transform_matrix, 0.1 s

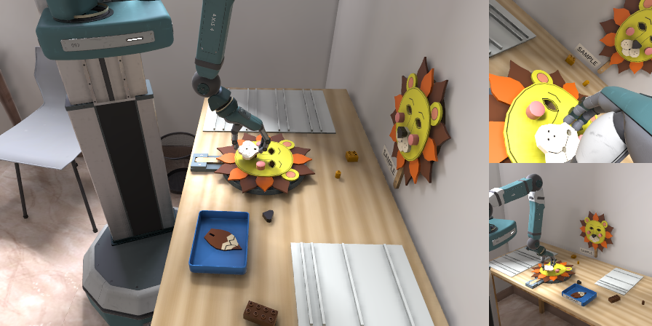R 229 372 74, 0 0 -100, 45 89 0, 57, tips 14 9 124, 24 80 125, 6 82 125. Base. Camera 1037 86 695, -74 25 -62, 32 95 0
matrix: -0.892 0.453 -0.002 0.229 0.453 0.892 0.005 0.372 0.004 0.003 -1.000 0.074; gripper: 0.057; thumb: 0.014 0.009 0.124; index: 0.024 0.080 0.125; middle: 0.006 0.082 0.125
base: 0.000 0.000 0.000

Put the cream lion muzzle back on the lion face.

matrix: -0.893 0.451 -0.002 0.225 0.451 0.893 0.007 0.375 0.005 0.005 -1.000 0.072; gripper: 0.043; thumb: 0.014 0.020 0.124; index: 0.023 0.075 0.125; middle: 0.006 0.078 0.124
